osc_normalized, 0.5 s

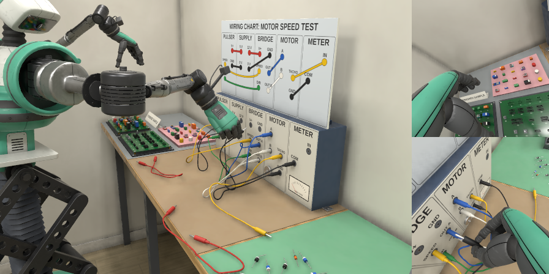R 508 -473 169, 61 17 -77, -15 -94 -32, 0, tips 15 37 124, 16 58 126, 7 45 63, -11 42 56, -22 42 51. L 512 113 353, 0 0 -100, -100 0 0, 96, tips 15 12 123, 21 -106 124, 4 -106 125, -13 -107 122, -28 -104 102. Base. Camera -320 -1164 510, 67 67 -31, 70 -71 -1

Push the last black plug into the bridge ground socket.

[0.007, -0.007, 0.003, 0.010, 0.001, -0.024, 1.00, 0.000, 0.000, 0.000, 0.000, 0.000, 0.000, 0.000, 0.000, 0.000, 0.000, 0.000, 0.000, 0.000, 0.000, 0.000, 0.000, 0.000, 0.000, 0.000, 0.000, 0.000, -1.00, 0.000, 0.000, 0.000, 0.000, 0.000, 0.000, 0.000, 0.000, 0.000, 0.000, 0.000, 0.000, 0.000, 0.000, 0.000, 0.000, 0.000, 0.000]
